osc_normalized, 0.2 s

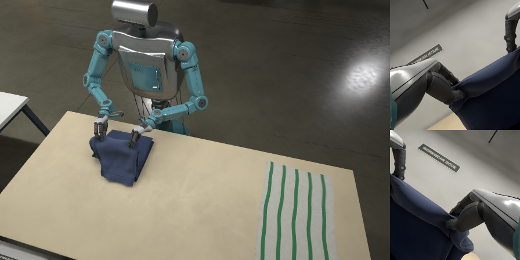R 573 -86 986, 81 27 -52, 53 3 85, 6, tips 17 27 126, 21 48 125, 5 48 126. L 571 86 988, 82 -25 -52, -53 2 -85, 7, tips 16 -26 124, 21 -48 125, 2 -47 125. Base. Camera 1093 566 1951, -58 -15 -80, -26 97 1

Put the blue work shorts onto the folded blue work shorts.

[-0.101, 0.000, -0.090, 0.002, 0.012, 0.001, 1.00, 0.000, 0.000, 0.000, 0.000, 0.000, 0.000, 0.000, 0.000, 0.000, -0.101, 0.000, -0.092, 0.002, 0.010, 0.001, 1.00, 0.000, 0.000, 0.000, 0.000, 0.000, 0.000, 0.000, 0.000, 0.000, 0.000, 0.000, 0.000]
